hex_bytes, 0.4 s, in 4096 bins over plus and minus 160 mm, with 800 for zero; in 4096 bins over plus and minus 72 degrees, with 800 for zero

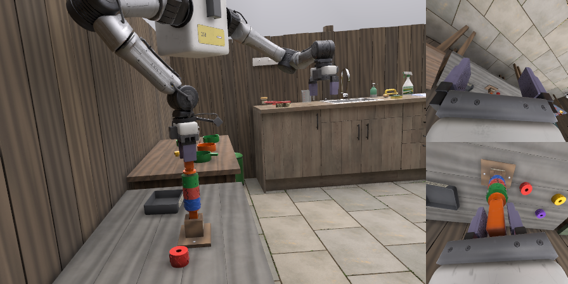R -91 202 920, 0 100 0, 32 0 -95, 38. L 459 62 1318, -1 100 -3, 51 -3 -86, 94. Base. Camera 1188, -1 18 98, 100 7 0

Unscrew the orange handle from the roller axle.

8008008007FF801935843800800800800800800000800800800
